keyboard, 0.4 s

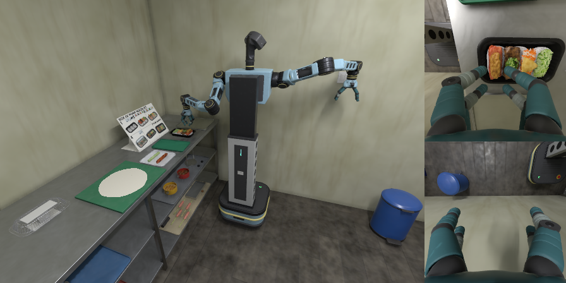R 942 442 1457, 0 100 0, -93 0 37, 112, tips 19 -66 131, 19 66 131, -19 66 131, -19 -66 131. L -243 661 1667, -1 100 0, -93 -1 37, 27, tips 19 22 131, 19 -22 131, -19 -21 131, -19 21 131. Base. Camera 1576, -2 45 89, 100 5 0

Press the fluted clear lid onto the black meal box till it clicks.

L> r2 s1
